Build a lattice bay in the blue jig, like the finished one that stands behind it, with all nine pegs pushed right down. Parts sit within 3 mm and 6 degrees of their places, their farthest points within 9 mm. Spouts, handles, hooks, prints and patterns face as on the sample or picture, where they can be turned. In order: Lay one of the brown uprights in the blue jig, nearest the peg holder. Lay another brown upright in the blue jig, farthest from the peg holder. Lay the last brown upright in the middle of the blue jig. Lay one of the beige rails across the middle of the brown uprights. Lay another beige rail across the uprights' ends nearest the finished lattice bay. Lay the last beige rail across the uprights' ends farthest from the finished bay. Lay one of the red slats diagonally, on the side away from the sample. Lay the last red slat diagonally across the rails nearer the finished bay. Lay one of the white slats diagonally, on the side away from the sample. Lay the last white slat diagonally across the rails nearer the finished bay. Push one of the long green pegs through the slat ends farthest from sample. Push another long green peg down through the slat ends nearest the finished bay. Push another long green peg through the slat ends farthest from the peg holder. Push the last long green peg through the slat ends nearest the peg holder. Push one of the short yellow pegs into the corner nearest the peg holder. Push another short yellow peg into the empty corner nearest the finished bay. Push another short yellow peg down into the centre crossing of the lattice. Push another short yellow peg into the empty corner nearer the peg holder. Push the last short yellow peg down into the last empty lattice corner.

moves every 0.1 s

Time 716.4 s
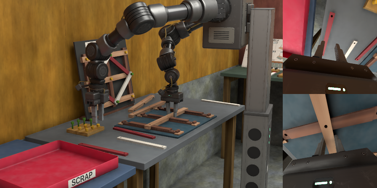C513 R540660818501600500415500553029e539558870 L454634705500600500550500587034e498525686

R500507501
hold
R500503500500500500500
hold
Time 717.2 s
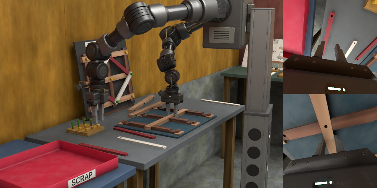C513 R540661818500600500415500553035e540559871 L454634705500600500550500587034e498525686

hold
hold
hold
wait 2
R500495500
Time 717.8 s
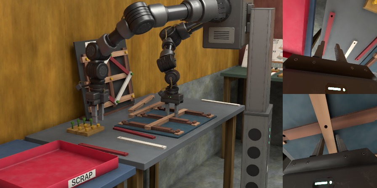C513 R540661818500600500415500553039e540559871 L454634705500600500550500587034e498525686

R500489501
R499480504
R497474509
R492476524
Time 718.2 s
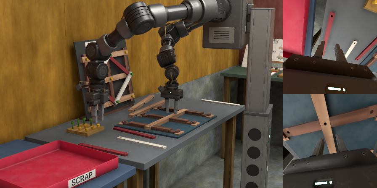C513 R540654820500600500415500553039e538554873 L454634704500600500550500587034e498525686

R486483540500499500500
R483491550
R483497553
R483499553
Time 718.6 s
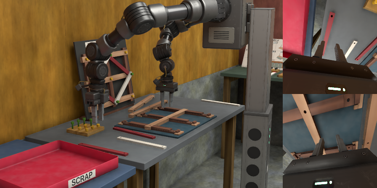C513 R533649838500600500415500552039e540547890 L454634705500600500550500587034e498525686

R482498552500499500500
R482498552
R482498552
R483499552500499500500
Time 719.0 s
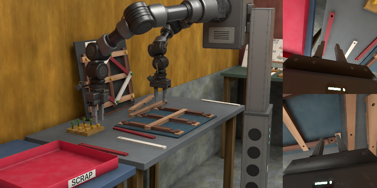C513 R525648860500600500414500552039e545542905 L454634704500600500550500587034e498525686

R482499551
R484503547
R487507539
R491514527
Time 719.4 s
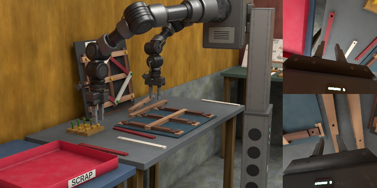C513 R519650879500600499414501551039e550540914 L454634705500600500550500587034e498525686

R495518516
R498516506
R499511502
hold
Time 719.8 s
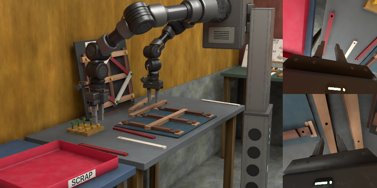C513 R517656884500600499414501551039e551544913 L454634705500600500550500587034e498525686

hold
hold
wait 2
R500504500
R500508500
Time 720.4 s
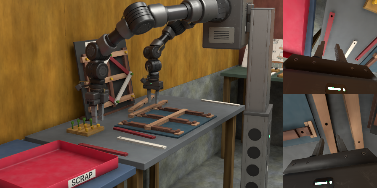C513 R517657884500600500414500551039e551544913 L454634705500600500550500587034e498525686

R501512500
R500514500501499500500
R501513499
R500508499e503510498
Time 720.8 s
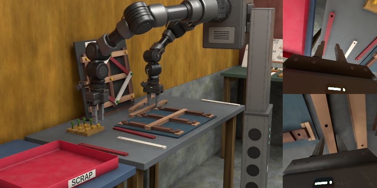C513 R517662883500600500413500550039e551548910 L454634705500600500550500587034e498525686

hold
R500501501
R500500501
R500500500500500500461
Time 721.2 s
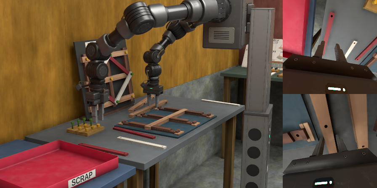C513 R517663883500600500414500550039e552550910 L454634705500600500550500587034e498525686

hold
hold
hold
hold
hold
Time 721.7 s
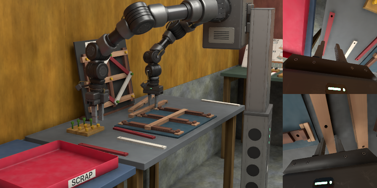C513 R517663883500600500414500550029e552550910 L454634705500600500550500587034e498525686

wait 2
R500495500
R500489499
R499481493
R498476484499500500500
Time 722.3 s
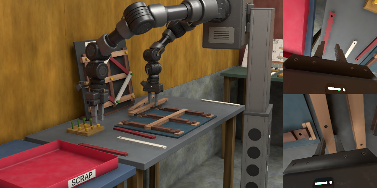C513 R517659882500600500414500550029e551547911 L454634705500600500550500587034e498525686

R496475470
R496479457500501500500
R495484448
R494488446500501500500
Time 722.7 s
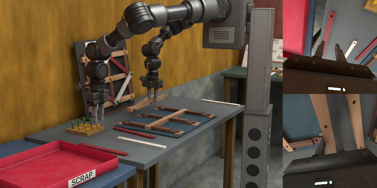C513 R515650867500600500414500551029e546544905 L454634705500600500550500587034e498525686

R494492445499501500500
R495495448
R495499451500501500500
R496504458
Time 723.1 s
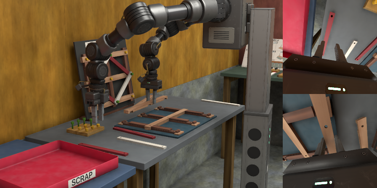C513 R513648845500600500415500552029e539546889 L454634705500600500550500587034e498525686

R497511471500501500500
R498516482
R499515493
R501510499499500501500
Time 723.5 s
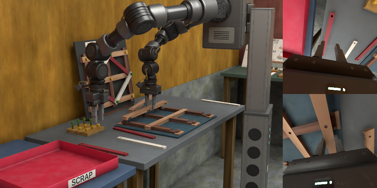C513 R512654836501600500415500553029e538551879 L454634704500600500550500587034e498525686

R500504501
hold
hold
hold
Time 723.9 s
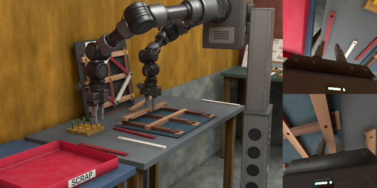C513 R512655836500600500415500553029e538551880 L454634705500600500550500587034e498525686

hold
hold
hold
R501503500
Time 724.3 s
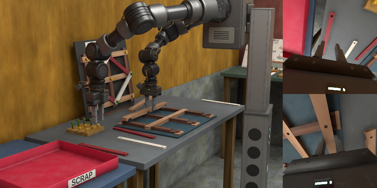C513 R512655836500600500415500553029e538551880 L454634705500600500550500587034e498525686

R500506500
R500508500
R500508500
R501509500
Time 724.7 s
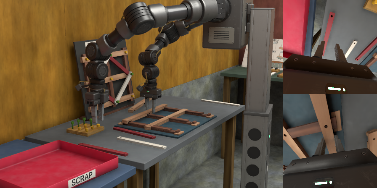C513 R512658836500600500415500553029e539553879 L454634705500600500550500587034e498525686

R500508500
R500508500
R500507500
hold
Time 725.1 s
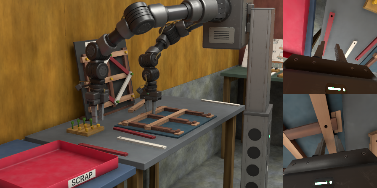C513 R512661836500600500415500553029e539555877 L454634705500600500550500587034e498525686

hold
hold
R500502500500500500510
R500501500
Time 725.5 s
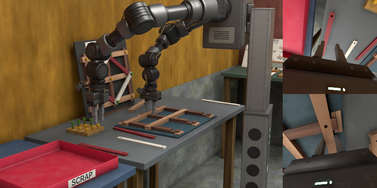C513 R512661836500600500415500553038e539555877 L454634705500600500550500587034e498525686

hold
R500499500
hold
hold
hold
